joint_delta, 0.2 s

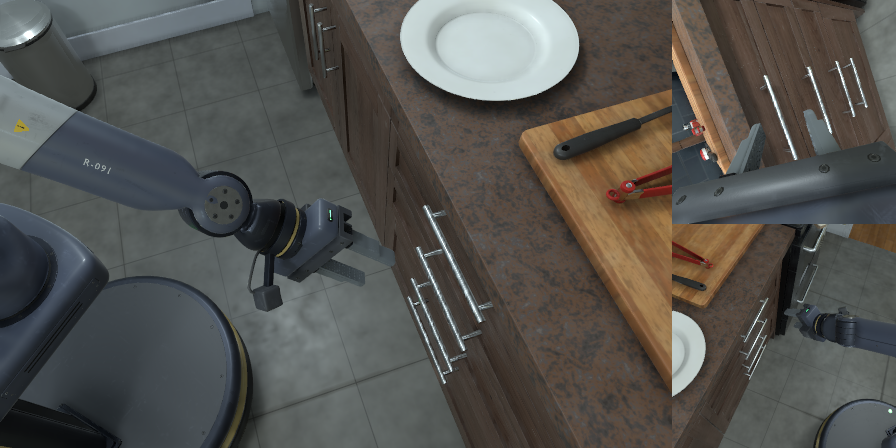R joints 67 33 96 -61 1 -39, 287 -541 117, 29 -71 -64, -41 51 -75, 50. Torso joints 379. Camera 37 -659 718, 42 27 -87, 46 -89 -6

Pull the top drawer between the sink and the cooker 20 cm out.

R531556459387380575500
